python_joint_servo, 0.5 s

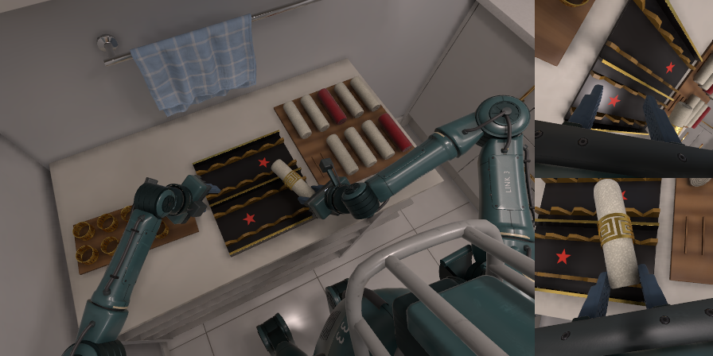R joints 108 36 -116 133 -127 65 92, 419 -80 111, 55 17 -82, 28 -96 -1, 38. L joints 74 51 -69 98 93 -72 -116, 518 168 131, 18 -46 -87, 30 -81 50, 55. Torso joints 323. Base. Camera 168 171 893, 40 -20 -90, -44 -90 0
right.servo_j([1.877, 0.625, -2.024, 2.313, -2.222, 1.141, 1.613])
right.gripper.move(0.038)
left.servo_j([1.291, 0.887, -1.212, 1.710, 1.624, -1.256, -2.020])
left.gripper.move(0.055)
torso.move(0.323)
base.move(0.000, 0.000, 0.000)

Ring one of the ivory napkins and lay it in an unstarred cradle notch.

right.servo_j([1.810, 0.528, -2.021, 2.354, -2.260, 1.375, 1.969])
right.gripper.move(0.027)
left.servo_j([1.306, 1.002, -1.263, 1.844, 1.360, -1.251, -2.028])
torso.move(0.322)
